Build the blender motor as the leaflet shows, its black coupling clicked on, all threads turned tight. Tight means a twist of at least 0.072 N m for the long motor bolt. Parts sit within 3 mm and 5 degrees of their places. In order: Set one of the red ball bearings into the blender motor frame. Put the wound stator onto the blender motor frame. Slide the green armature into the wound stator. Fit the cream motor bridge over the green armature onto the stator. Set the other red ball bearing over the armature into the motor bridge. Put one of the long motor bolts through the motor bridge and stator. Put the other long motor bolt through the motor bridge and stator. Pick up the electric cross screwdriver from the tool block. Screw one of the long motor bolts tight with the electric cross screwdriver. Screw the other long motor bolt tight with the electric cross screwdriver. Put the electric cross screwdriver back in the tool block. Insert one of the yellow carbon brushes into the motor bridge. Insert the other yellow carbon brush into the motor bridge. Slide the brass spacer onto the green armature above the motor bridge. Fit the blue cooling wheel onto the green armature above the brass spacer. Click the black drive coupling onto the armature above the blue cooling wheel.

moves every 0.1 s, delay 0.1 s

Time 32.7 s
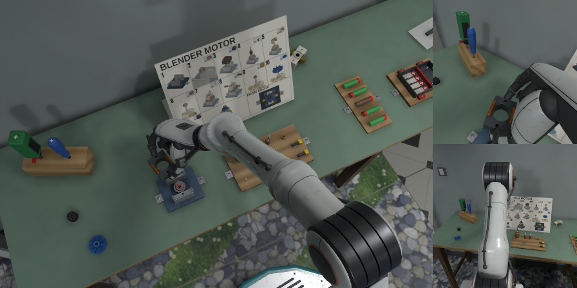C567 R468753341468590471439504579043t520522676i521609674m509564589r486560580l469559572e552632264

R521510480499512498500
R514518487499509499500
R508520493499505499500t505532494
R503515497
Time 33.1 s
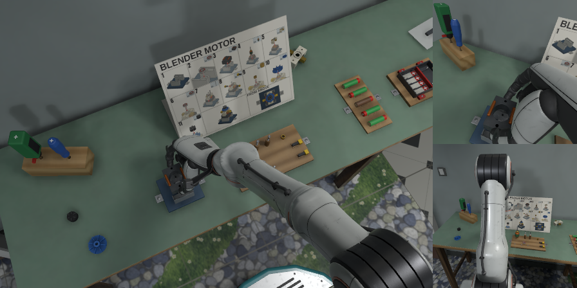C567 R477757332464590477456505590043t521522676i521608674m509564589r486560580l469559572e556626256

R501507499
hold
R501498500500500500500
hold
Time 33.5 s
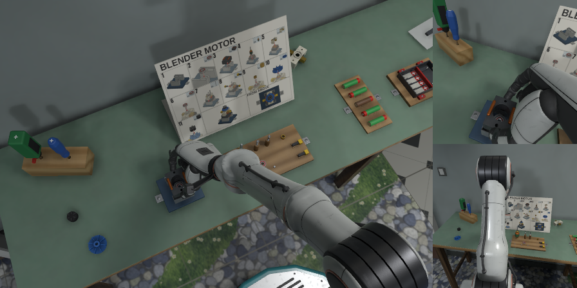C567 R478761332465591477458506590043t522522676i521608674m509564589r486560580l469559572e555627258

hold
R501500500499499501500
R502502500498499503500
R502503500
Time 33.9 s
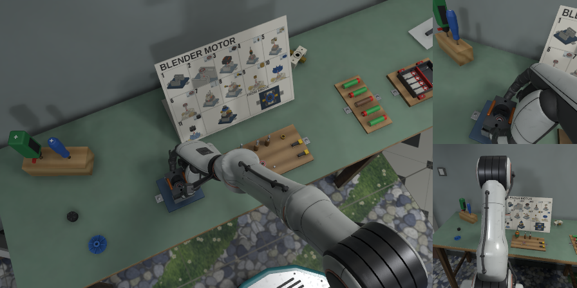C567 R477762332464590476457507590043t522522676i521608674m509564589r486560580l469559572e555628258

R502501500
R501500499
R501501499
R501502500
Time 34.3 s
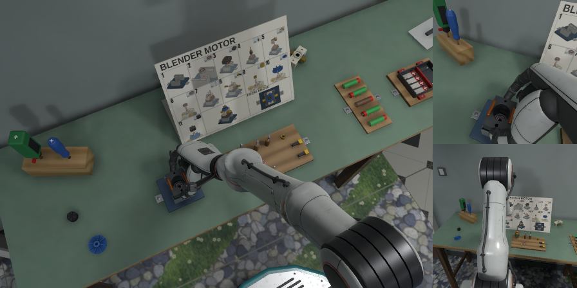C567 R477763332463589475457507590043t522522676i521608674m509564589r486560580l469559572e555629260

R501503500
hold
hold
R501500499t503524496i502480496
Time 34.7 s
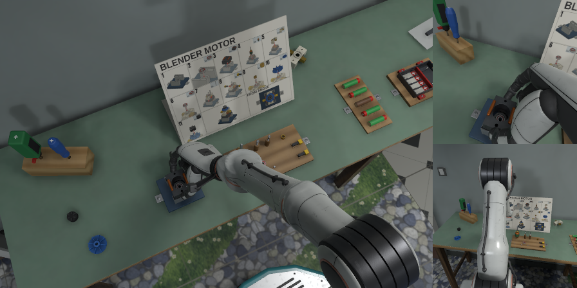C567 R477765332463589475457507590043t522522676i522608673m509564589r486560580l469559572e554629261

Rt501508499i501493499
Rt501500500i500500501
Rt500499500i500501503
Rt500498500i500501504
Rt500498500i500501503
